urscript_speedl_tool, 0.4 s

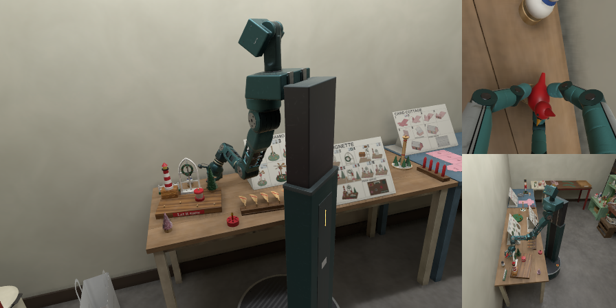R -196 739 1525, -35 79 51, 50 -31 81, 26, tips 0 -21 152, 18 11 152, -19 11 152. Base. Camera 783, -4 36 93, 100 10 0

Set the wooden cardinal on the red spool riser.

speedl(in_tool([0.101, 0.020, -0.170, -0.06, -0.03, 0.15]), a=5)
rq_move(236)
set_thumb([0.000, 0.000, 0.000])
set_index([0.000, 0.000, 0.000])
set_middle([0.000, 0.000, 0.000])
set_base([0.000, 0.000, 0.000])
